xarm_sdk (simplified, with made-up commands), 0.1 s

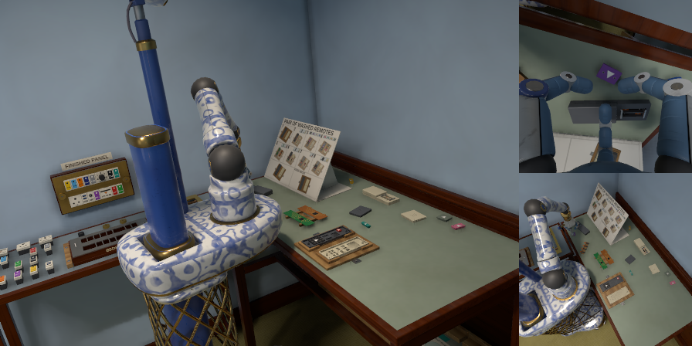R 322 447 55, 0 1 -100, 37 93 1, 36, tips 0 -26 132, 22 13 133, -23 13 133. Base. Camera -507 -1152 760, 48 81 -34, 83 -54 -13
arm.set_servo_cartesian([322.4, 447.3, 55.2, 179.7, 0.0, 158.2])
arm.set_gripper_position(214)
arm.move_thumb(0.0, -26.1, 132.5)
arm.move_index(22.2, 12.8, 132.6)
arm.move_middle(-22.5, 12.8, 132.6)
base.move(0.0, 0.0, 0.0)

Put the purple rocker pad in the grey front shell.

arm.set_servo_cartesian([322.4, 447.5, 48.9, 179.6, 0.0, 158.1])
arm.set_gripper_position(215)
arm.move_thumb(0.0, -26.8, 132.4)
arm.move_index(22.3, 12.9, 132.6)
arm.move_middle(-22.6, 12.8, 132.5)
base.move(0.1, 0.0, 0.0)
